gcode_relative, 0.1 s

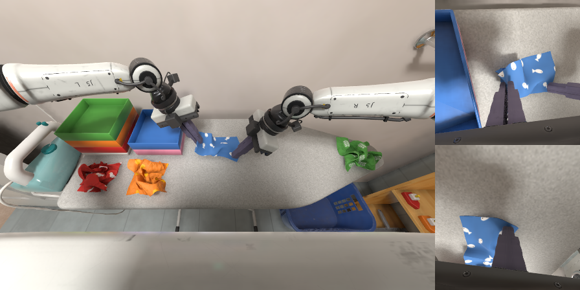R 414 -66 897, 0 45 -89, -100 -1 0, 0. L 459 71 927, 0 -36 -93, 0 -93 36, 3. Base. Head 0 55. Camera 141 1 1345, 58 0 -82, 0 -100 0

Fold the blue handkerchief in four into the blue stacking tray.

T1 G91 G1 X0.8 Y-1.2 Z7.0 A0.0 B0.0 C-0.2 S0.2
T2 G91 G1 X0.0 Y0.0 Z0.0 A0.0 B0.0 C0.0 S0.2
